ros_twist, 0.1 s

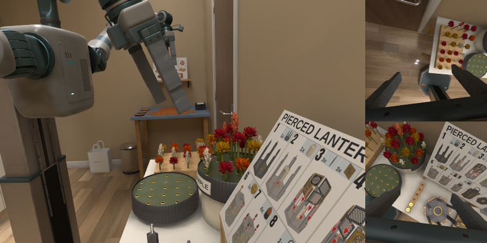R 514 -389 418, 34 16 -93, 43 -90 0, 128. L 424 457 502, 11 -16 -98, 35 -92 18, 128. Base. Camera 574 -819 475, -8 97 -23, 100 7 -5

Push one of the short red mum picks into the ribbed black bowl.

right_twist: {linear: {x: 0.000, y: 0.000, z: 0.000}, angular: {x: 0.00, y: 0.00, z: 0.00}}
right_gripper: {position: 0.128}
left_twist: {linear: {x: -0.023, y: 0.047, z: -0.085}, angular: {x: -0.30, y: -0.01, z: 0.26}}
left_gripper: {position: 0.128}
cmd_vel: {linear: {x: 0.000, y: 0.000}, angular: {z: 0.00}}
